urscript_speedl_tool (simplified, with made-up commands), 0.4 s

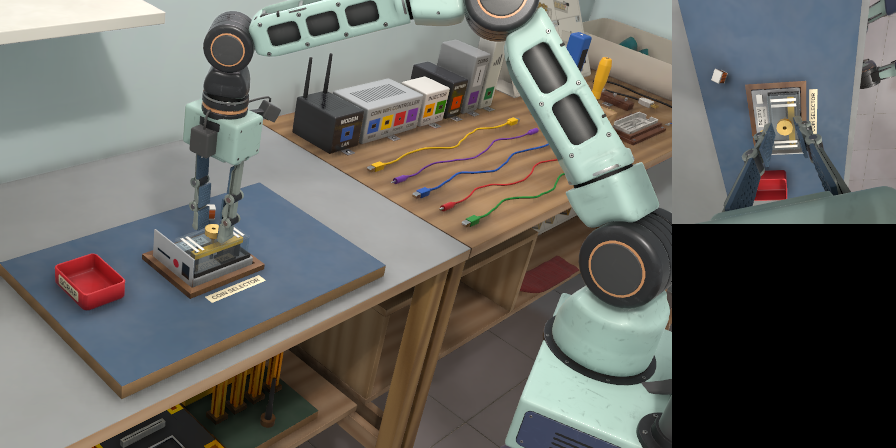R -84 649 1068, 0 100 1, 84 1 -55, 35. Camera 757, 8 50 86, 99 -15 0

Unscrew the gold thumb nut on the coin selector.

speedl(in_tool([-0.001, 0.002, 0.000, -0.02, 0.00, 2.08]), a=5)
rq_move(190)
